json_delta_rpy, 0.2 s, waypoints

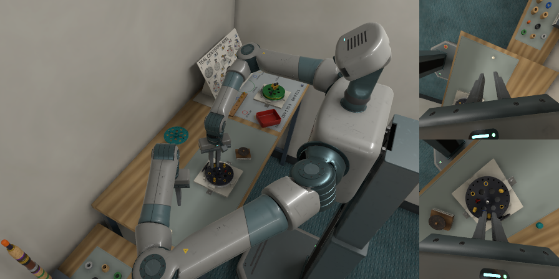R 488 -1 49, 0 0 -100, 71 71 0, 14. L 485 310 181, 0 0 -100, 87 50 0, 27. Base. Camera 85 754 1139, 33 -59 -73, -87 -49 -1

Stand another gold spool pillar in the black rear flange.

{"right": {"position": {"x": 0.5, "y": -3.5, "z": 40.0}, "rotation": {"roll": 0.0, "pitch": -0.1, "yaw": 0.0}}, "left": {"rotation": {"roll": 0.1, "pitch": 0.0, "yaw": 0.0}}, "base": {"forward": 0.1, "left": -0.3, "turn_left": 0.0}}
